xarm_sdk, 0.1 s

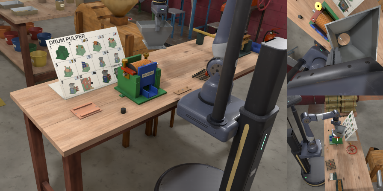R 398 97 332, -1 0 -100, 88 -48 -1, 2. Base. Camera -574 1117 775, 61 -60 -51, -68 -74 6
arm.set_servo_cartesian([397.6, 96.7, 331.6, -179.7, 0.5, 61.1])
arm.set_gripper_position(17)
base.move(0.0, 0.0, 0.0)

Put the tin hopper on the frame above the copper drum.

arm.set_servo_cartesian([388.9, 130.1, 330.9, -179.7, 0.5, 75.3])
arm.set_gripper_position(0)
base.move(0.0, 0.1, 0.0)
